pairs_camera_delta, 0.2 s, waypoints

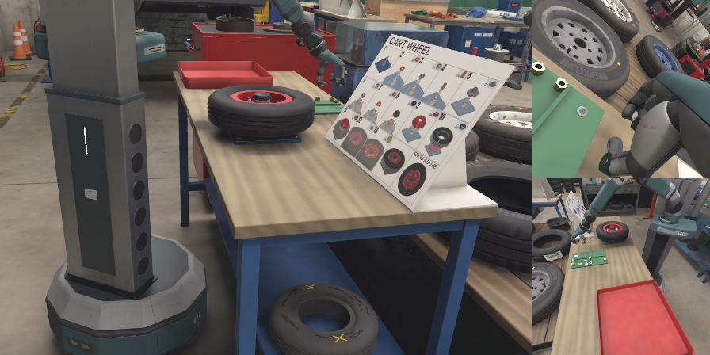R 226 -312 1718, -1 92 39, 99 -5 15, 18, tips 17 24 106, 17 70 108, 6 43 74. Base. Camera 1261, 5 -92 -39

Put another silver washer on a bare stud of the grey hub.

position x=+30 y=+18 z=+42 rotation rx=+0.2 ry=-2.1 rz=-0.1 grip=-1 thumb thumb_x=+0 thumb_y=+0 thumb_z=+0 index index_x=+0 index_y=+0 index_z=+0 middle middle_x=+0 middle_y=+0 middle_z=+0 | base forward=+0 left=+0 turn_left=+0.0
